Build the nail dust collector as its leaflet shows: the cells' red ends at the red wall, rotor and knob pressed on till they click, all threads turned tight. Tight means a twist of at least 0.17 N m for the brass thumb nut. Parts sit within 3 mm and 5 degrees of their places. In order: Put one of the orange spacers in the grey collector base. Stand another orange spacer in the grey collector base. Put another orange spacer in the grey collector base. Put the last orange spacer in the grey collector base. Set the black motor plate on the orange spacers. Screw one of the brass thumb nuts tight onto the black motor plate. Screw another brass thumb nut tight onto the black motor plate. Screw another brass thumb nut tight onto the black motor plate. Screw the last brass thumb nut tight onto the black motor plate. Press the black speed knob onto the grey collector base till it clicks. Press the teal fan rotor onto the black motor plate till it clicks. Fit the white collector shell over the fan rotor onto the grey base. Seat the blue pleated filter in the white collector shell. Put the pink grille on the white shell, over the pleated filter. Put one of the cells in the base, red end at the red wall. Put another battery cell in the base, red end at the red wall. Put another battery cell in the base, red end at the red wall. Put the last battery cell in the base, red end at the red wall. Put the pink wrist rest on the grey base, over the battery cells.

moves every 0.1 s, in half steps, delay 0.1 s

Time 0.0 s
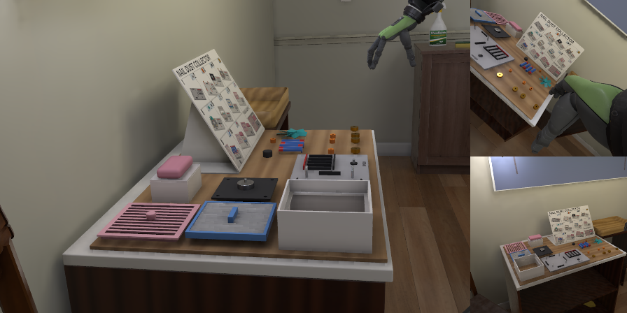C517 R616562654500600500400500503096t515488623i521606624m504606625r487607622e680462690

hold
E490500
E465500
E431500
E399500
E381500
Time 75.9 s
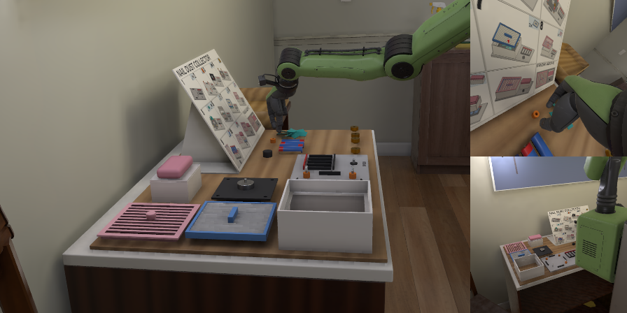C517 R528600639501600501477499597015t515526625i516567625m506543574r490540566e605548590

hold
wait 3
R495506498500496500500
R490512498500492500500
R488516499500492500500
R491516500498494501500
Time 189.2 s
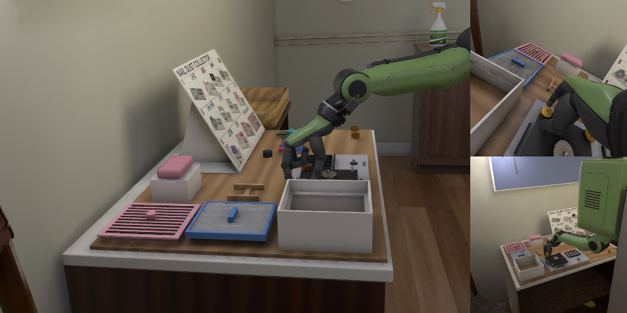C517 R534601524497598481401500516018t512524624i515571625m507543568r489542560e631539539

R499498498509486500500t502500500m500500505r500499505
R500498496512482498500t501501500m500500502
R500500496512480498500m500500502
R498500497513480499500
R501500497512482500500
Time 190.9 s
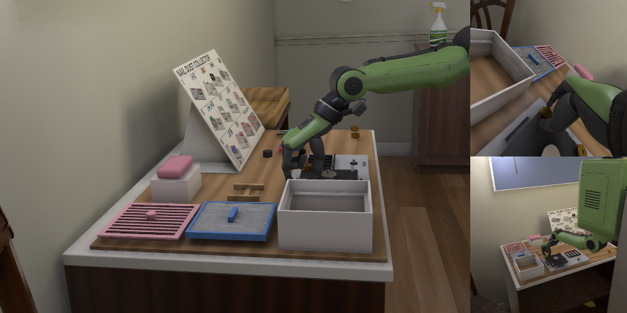C517 R534600524501600500401501489017t515524624i515570625m506543574r490541566e629538538

R509462527499510498500i500502500
R517474555497520495500
R523482577496528493500
R525488589497532495500
R528492594499534494500
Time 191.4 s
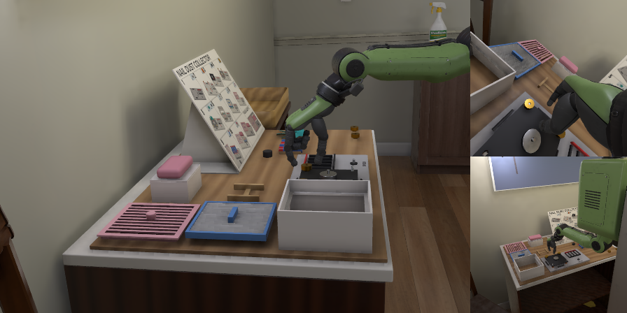C517 R538592536504600498400504505021t515522624i515572625m506543574r490541566e633539544

R530492593502534495500
R530492593502534495500
R530494593502534495500
R526496586503530496500
R524496576503526496500
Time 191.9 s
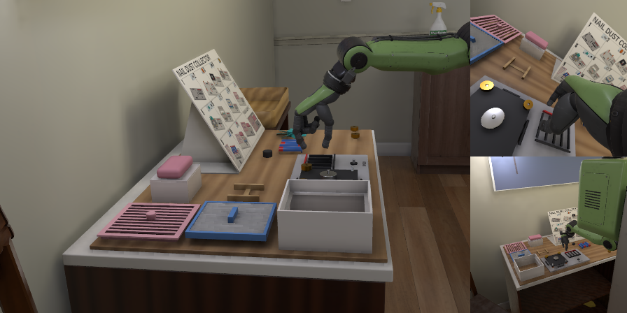C517 R545591558507600496406508532021t515522624i515572625m506543574r490541566e638539560

R521496562503522496500
R515496547503518496500
R508498526
hold
hold
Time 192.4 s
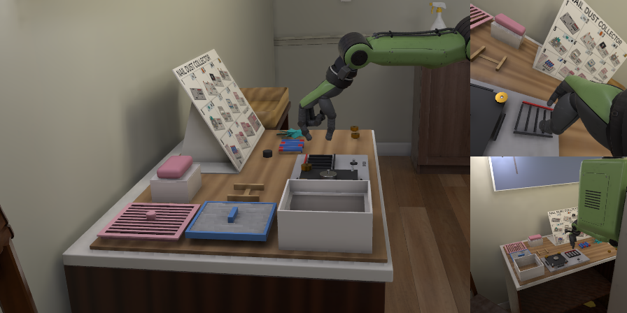C517 R550590573509600497413509549021t515522624i515572625m506543574r490541566e641537568

hold
B500500495
B500500481
R501498502 B500500462
B500500448
R504500502 B500500442
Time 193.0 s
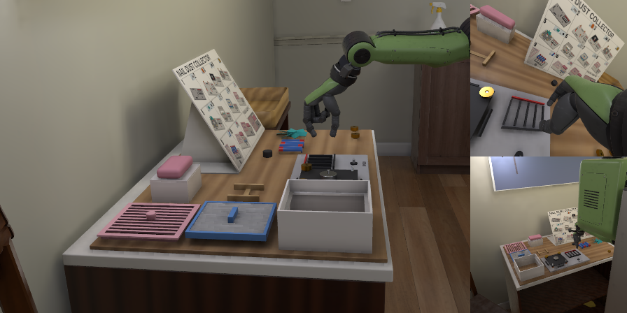C517 R555590582509600497417509555021t515522624i515572625m506543574r490541566e644537570

B500500447
B500500461
B500500481
R497500497500500500500
R496500498
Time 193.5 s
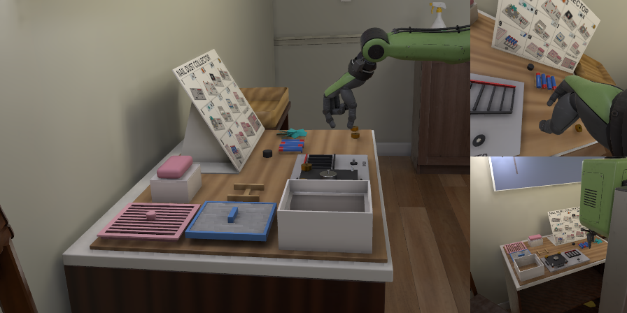C517 R568590598508600495426509566021t515522624i515572625m506543574r490541566e656537575

hold
hold
hold
R508504515501504501500
R517508531501510501500
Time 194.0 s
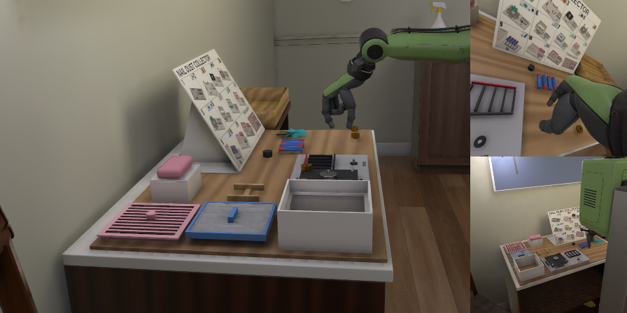C517 R567590598508600495426509566021t515522624i515572625m506543574r490541566e656537575

R527514548504516502500
R532516560504518502500
R537518572505522503500
R542520578504524504500
R545520581504524504500
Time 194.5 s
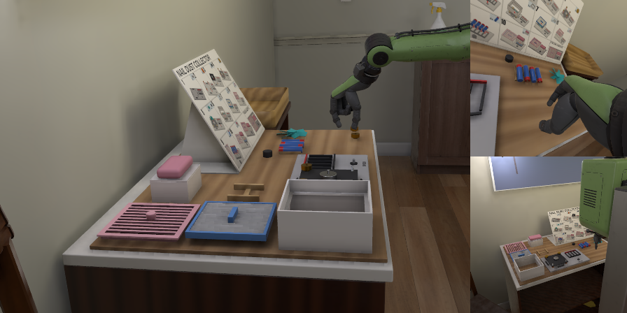C517 R575594613505600497437505578021t515522624i515572625m506543574r490541566e660534581

R545518581505524503500
R542514578505524503500
R541514571504522504500
R536512559504518504500
R530508549503514503500
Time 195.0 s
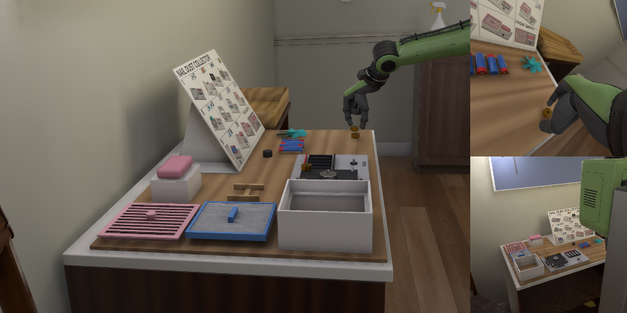C517 R586599633501600500455500589021t515522624i515572625m506543574r490541566e665530590

R519502534503510500500
R513500523503506500500
R506500510
hold
R500500500500500500500
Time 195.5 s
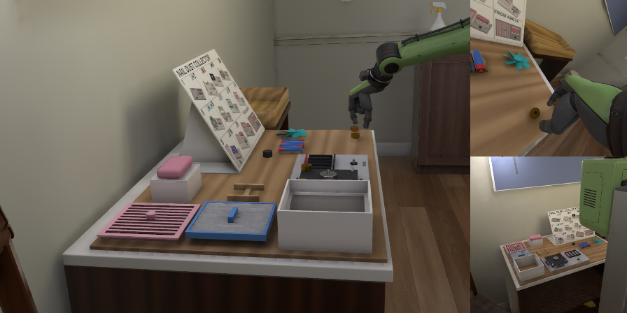C517 R590600639500600502461498592021t515522624i515572625m506543574r490541566e667528593

hold
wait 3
R493504498500498500500
R486510496500496500500
R485514495499494501500
R488516495499494501500
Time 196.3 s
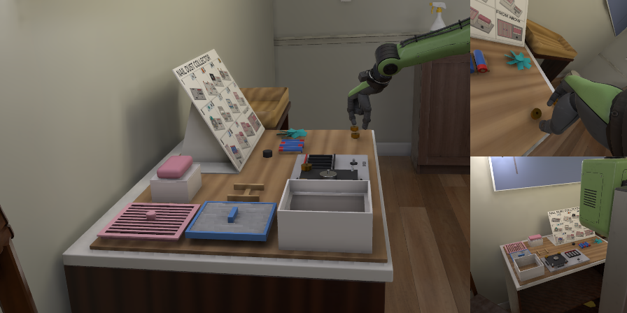C517 R588601639500600501459499591021t515522624i515572625m506543574r490541566e665528593

R490516498
R494516500499496499500
R497514500
R497510500500498500500
R500510500
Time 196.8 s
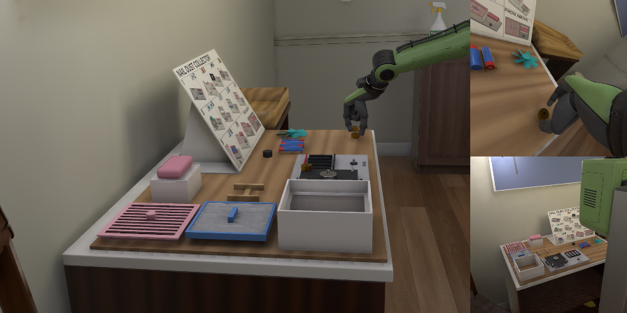C517 R586606638500600500456500590021t515522624i515572625m506543574r490541566e661529591

R500514500500496500500
hold
hold
hold
hold
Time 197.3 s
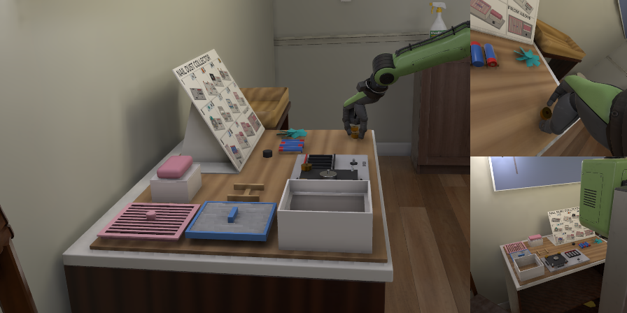C517 R586608638500600500454500589021t515522624i515572625m506543574r490541566e660530590

hold
hold
R501500501
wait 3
Rt500505500i500496500
hold
Rt500505500i500496500
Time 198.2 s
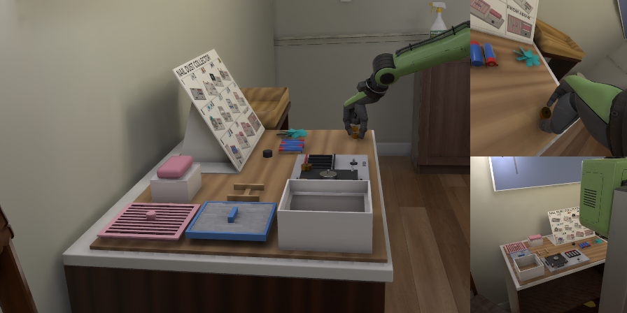C517 R586608639500600500454500589018t515524624i515571625m506543574r490541566e660530590

Rt500504500i500496500
Rt500504500i500496500
Rt500504500i500495500
Rt500501500i500495500
Rt500503499i500497499
Rt501509497i501492497m500500498r500500498
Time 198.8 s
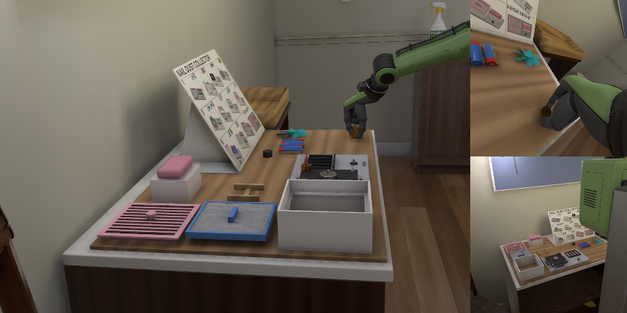C517 R586608639500600500454500589011t515529625i515565626m506543574r490541566e660530590

Rt501516495i502486495m500500497r500500497
Rt502517495i503485495m500500497
Rm500500497r500500497
Ri502485495m500500497r500500497
Rm500500497
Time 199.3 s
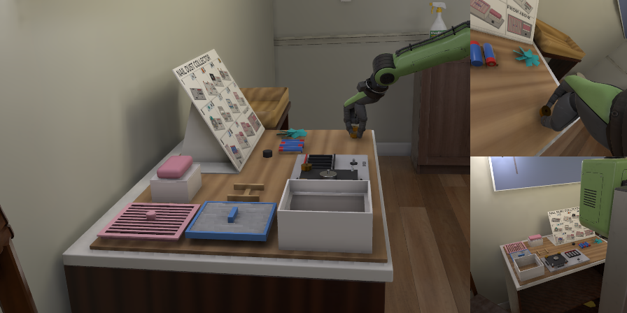C517 R586608639500600500454500589008t515531624i516564625m506543571r490541563e660530590

Rm500500497r500501497
R500490497500502500500t501513496i502487496m500500497
R499474496500506500500t500507498i501493498m500500497r500501497
R495466483501500501500t500506499i501494499m500500497
R487470455503486500500m500501498r500501498
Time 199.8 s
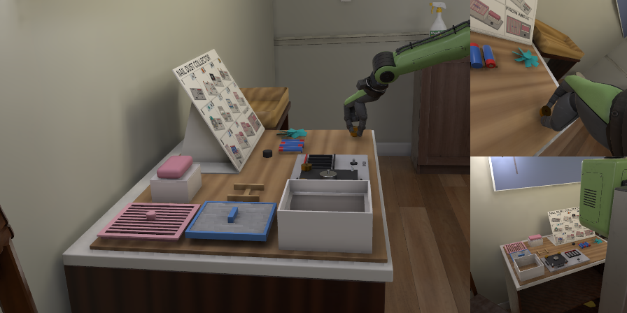C517 R586606638500600500456500590009t515530624i515564625m507544565r490542558e662529591

R482480428501472499500
R476486409499466499500
R475490402499466499500
R474492398499466499500t501507498i501492498
R475494396497466500500t501509498i501491498
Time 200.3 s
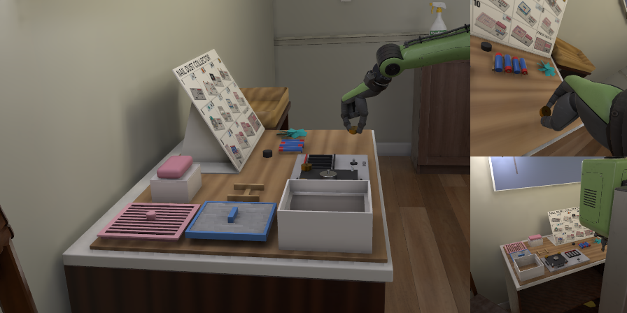C517 R581600620501600501436500577010t515530624i515565625m507544563r490543556e667532586

R474492395499466501500m500501499
R474492395499466501500i501490498
R474492395500466500500
R477494395500466500500t501510497i502489497
R477492395500468500500
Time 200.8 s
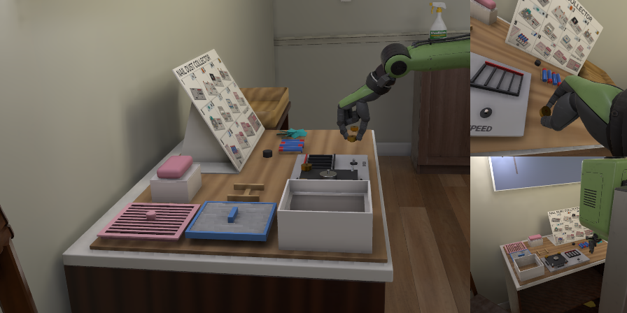C517 R575598594501600500416500554010t515530624i515564626m507545562r490543556e668538573

R478494394500468500500
R477492395500468500500t501508498i501493498
R478492397500468500500
R479492401499470501500m500500501
R483494414499474501500
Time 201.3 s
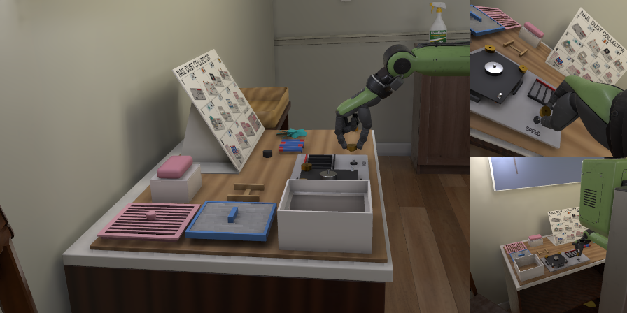C517 R570596570501600500404500529010t515530624i515564626m507545562r490543556e666542555

R485494428499478501500
R488496447499484501500
R492498464499490501500
R496498477500494500500
hold
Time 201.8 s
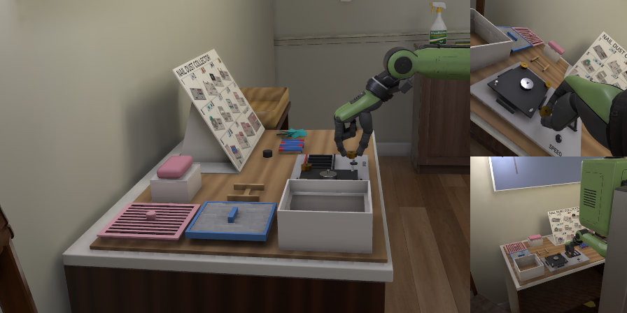C517 R565594550500600500400499509010t515530624i515564625m507545563r490543556e663543543

hold
hold
hold
R501500499500500500500
hold
R500500500
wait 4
R499500496
R499502490
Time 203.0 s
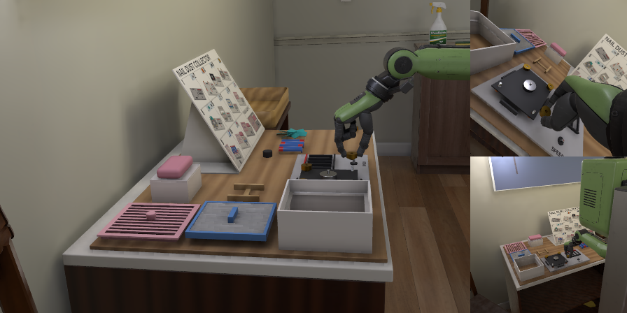C517 R565594549500600500400500507010t515530624i515564626m507545563r490543556e662543542

R499504487497500500500
R499504487
R498504489
R498506491500498500500
R498506491
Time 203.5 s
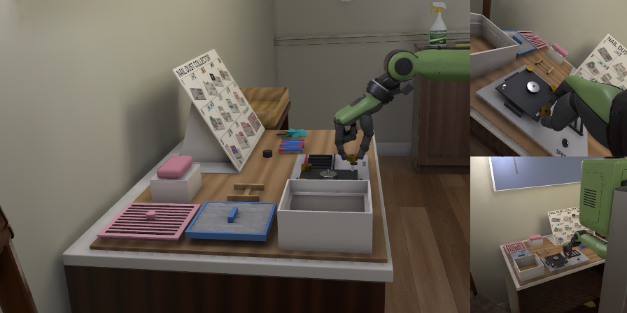C517 R565595546500600499400500507010t515530624i515564626m507545563r490543556e662543541

R499506493
R500506494
R500508497500500500500
R501508499
R500508500
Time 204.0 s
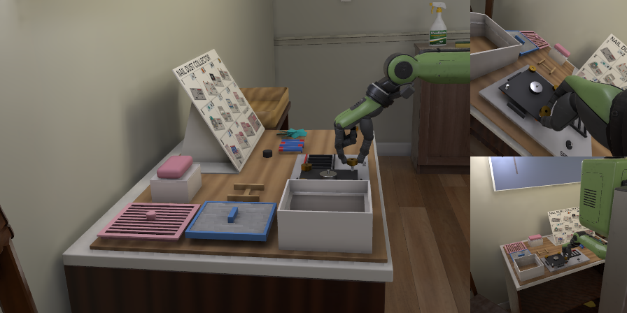C517 R565597545500600498400500506010t515530624i515564626m507545563r490543556e662543540

R500510500
R500510500
R500508500
R500504500
Ri501492498
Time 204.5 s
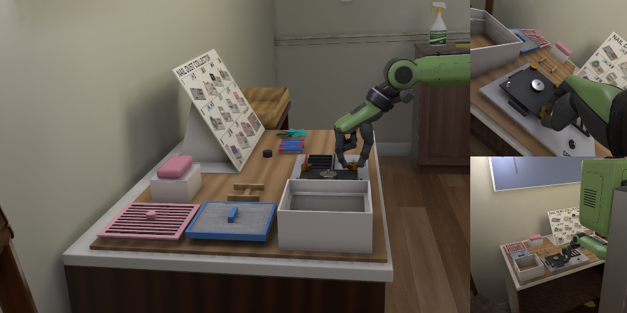C517 R565599545500600498400500506010t515530624i515564625m507545563r490543556e662543540

Rt501510497i501490497
Rt502512497i502488497
Rt502514496i502487496
Rt502516495i502485495
R500500500t502517495i502484495
Rm500500499
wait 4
Rt502510497i502490497
Rt500502500i500498500
Rt500499500i500501500
Rt500498500i500502500
Rt500498500i500502500
hold
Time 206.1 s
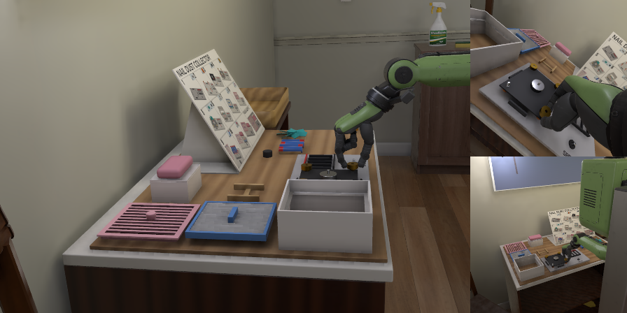C517 R565600545500600498400500506013t514528624i515566625m507545562r490543556e662543540

hold
Rm500499505r500499504
R493500493500496500500m500499506r500498506
R479500473503488500500t501499500r500498507
R464500465503484500500r500499505
R453500480m500500502
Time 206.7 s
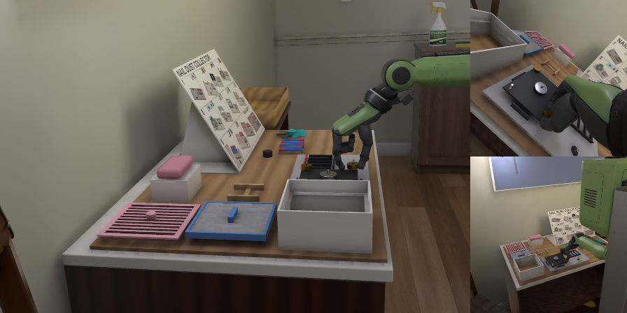C517 R562600542500600499400500500017t514523625i515567626m507544568r490540563e660542538

R454500506500500500500t501505499
R468500533500508500500t499506499m500500502
R490500546500512500500t497506499m499500502
R516500545500512500500t494503500
R536502529500508500500t495500500m500500502
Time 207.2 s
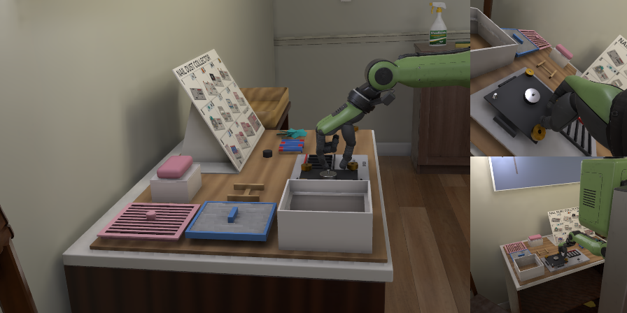C517 R555600547500600500400500504011t517530624i515567626m506544570r490540565e651542541

R544502504t497497500m500500502
R537500478500496500500t499496500
R518500460500490500500
R496500456500486500500t504497501
R473500463500488500500t506499501
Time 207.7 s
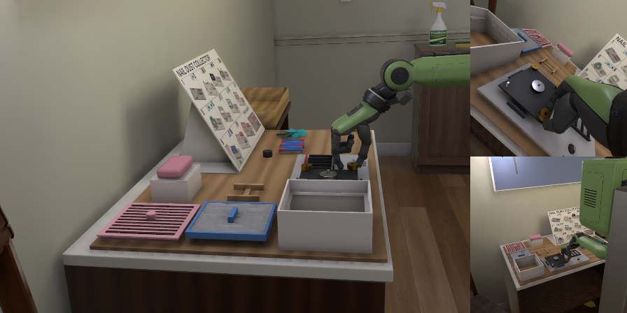C517 R563600544500600500400500502016t509524624i515567626m506544572r490540565e659542540

R457498482t507503500
R453498507499502501500t505507500
R464498532499508501500t502509499
R487498546501512501500t498509499
R513500545501512502500t494505499
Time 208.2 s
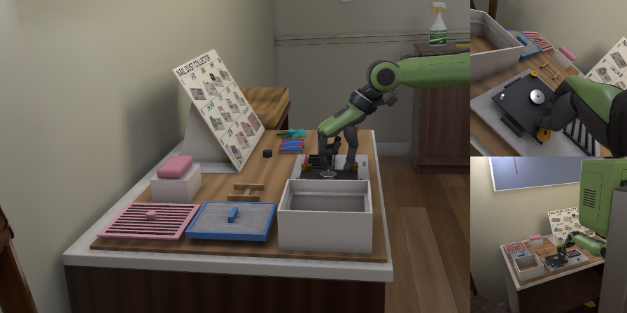C517 R555600543500600500400500501015t522526625i515567626m506544572r490540565e652542539

R535502528500508500500t495500500
R544502504t496497500
R537500478500494500500t498495501
R521502460500490500500t500492501
R496502453500488500500t504492502
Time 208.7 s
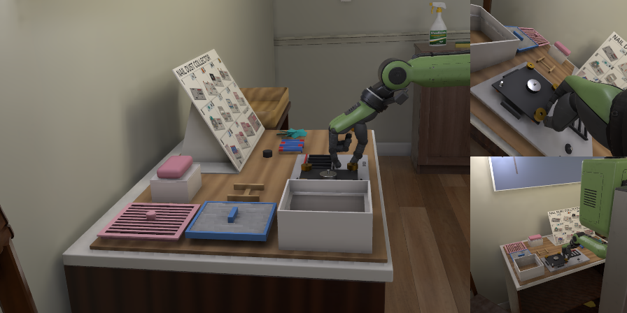C517 R563600546500600500400500504010t509531623i515567626m506544572r490540565e659542541

R474500459500488500500t507496501
R456498480t508502500
R453498507500502500500t505506499
R465498533500508500500t502507499
R489498545500512500500t498506499
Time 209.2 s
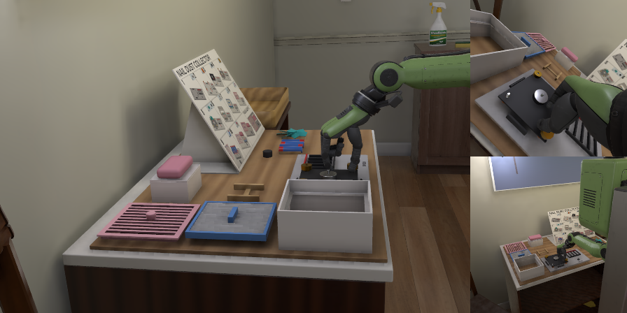C517 R556600542500600500400500500018t521523625i515567626m506544572r490540565e653542538

R514498543500512500500t494504500
R535502528500508500500t492500500
R544504504t493496501
R539504481500496500500t495493501
R522502459500488500500t499491502
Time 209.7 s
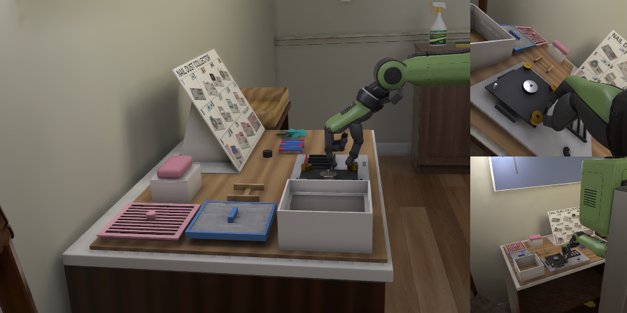C517 R561600548500600500400500507007t512533623i515567626m506544572r490540565e657542543

R500502452500486500500t502491502
R474500459500488500500t506496501
R457500482t507501501
R454498509500502500500t505505500
R467498532500508500500t502508499
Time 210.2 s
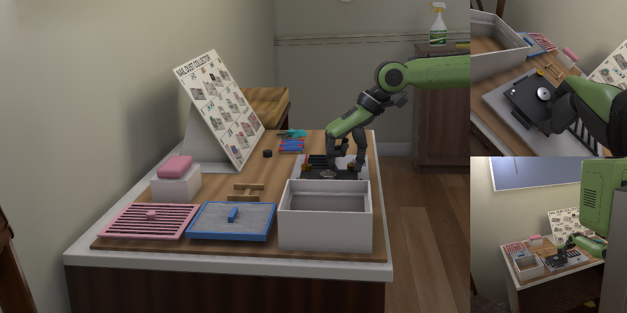C517 R558601540500600500400500498023t517518626i515567626m506544572r490540565e655542537

R487498546501512501500t497510498
R508498546501512502500
R535504528500508500500t491501500
R544504504500502500500t492497501
R538502477500494500500t495496501
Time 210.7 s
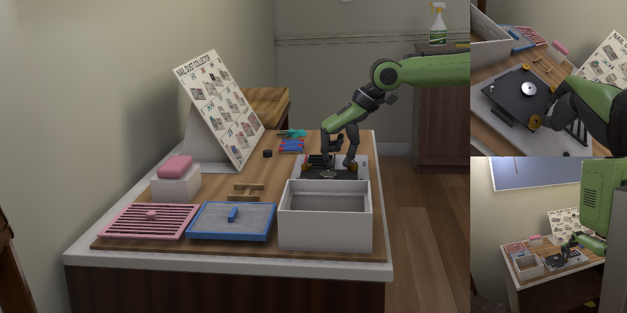C517 R559600549500600500400500507008t515533623i515567626m506544572r490540565e655542543

R526500466500492500500t498494501
R511500477500494500500t502496501
Rt505497501
Rt504499500
Rt503501500
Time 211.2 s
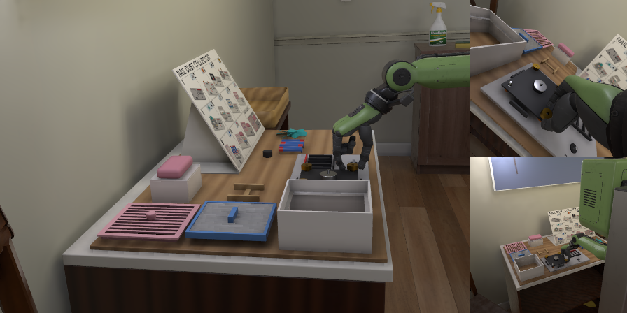C517 R564601544500600500400500503016t512525625i515567626m506544572r490540565e660542539

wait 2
Rt501502500
hold
R497500500
Rt502502499
hold
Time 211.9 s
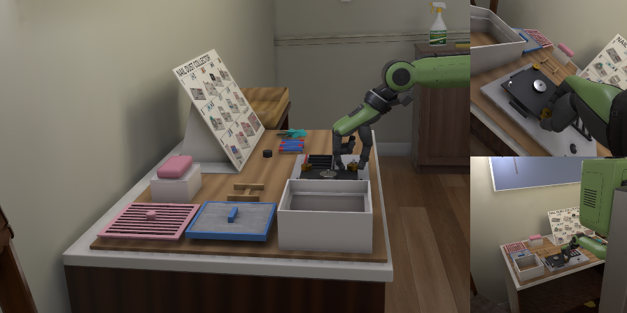C517 R564601544500600500400500503016t514525625i515567626m506544572r490540565e660542539

Rt502503499
hold
R497498497t502504500
R490498485500496500500
R478500469500490500500
R465500475t502506499
R455500494t501508498
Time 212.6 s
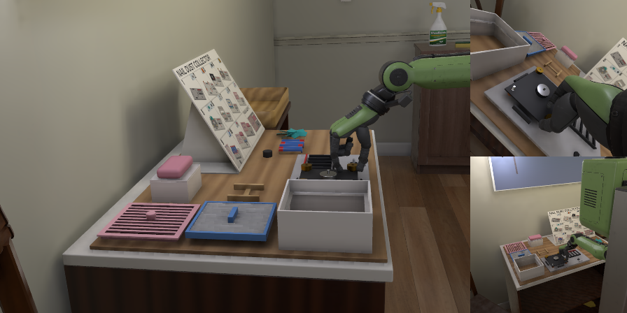C517 R562600541500600500400500499018t516523625i515567626m506544572r490540565e658542538

R462500520500504500500
R479500540500510500500t499501500
R504500544500512500500t498497501m500500501r500500501
R526500536500512500500
R539500514m500500502
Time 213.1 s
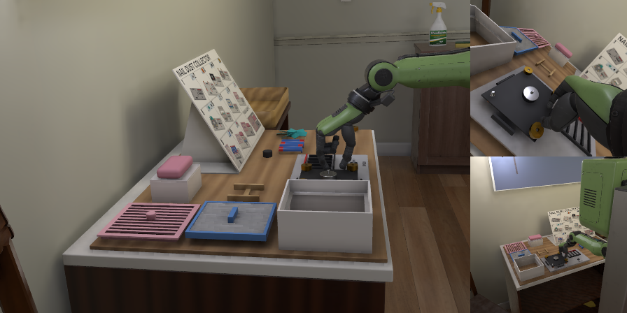C517 R556600547500600500400500505011t516529624i515567626m506544573r490540565e651542542

R544502493500500500500t500496501m500500501
R534504470500492500500t501493501
R514502453500488500500t503492502
R489500454500488500500t506495501
R465500467500490500500t508501500
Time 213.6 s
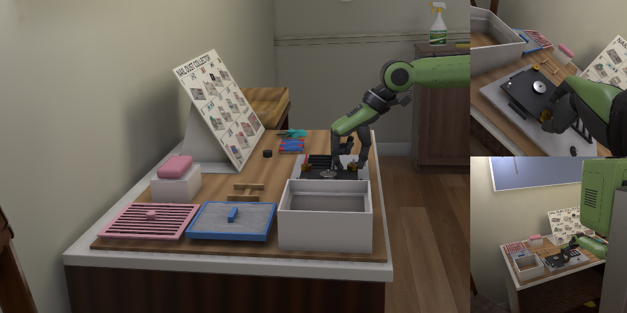C517 R563600543500600500400500501019t511521625i515567626m506543574r490540565e659542539

R454500493500496500500t505504499
R458500519500504500500t502505499
R481500538500510500500t499504500
R504500544500514500500t497503500
R528500534500512500500t495501500
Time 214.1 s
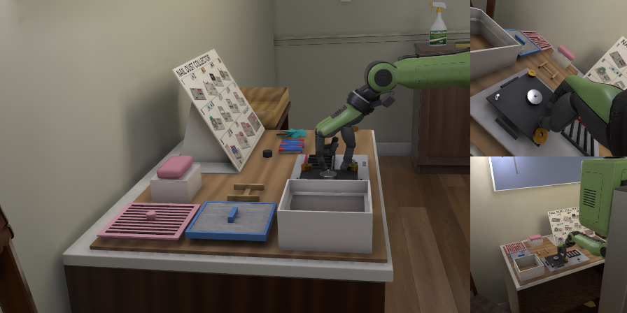C517 R554600545500600500400500503013t519527624i515567626m506543574r490540565e651541540

R541502517
R543502491500498500500t498496501
R536502468500492500500t499494501
R520502469t502493501
R508500482499496499500t506495501
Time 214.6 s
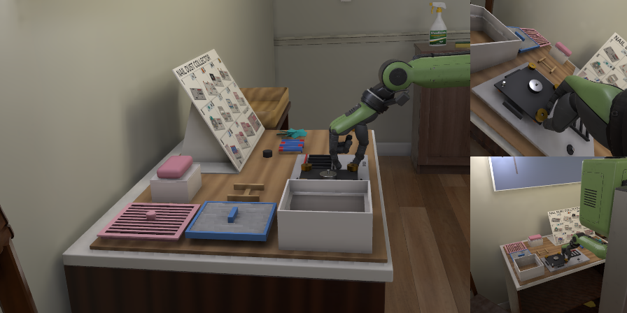C517 R563600546499600500400499504014t509526624i515567626m506543574r490540565e659542541

Rt507499501
R497500500500500500500t504501500
Rt501503500
Rt500504499
Rt499504499
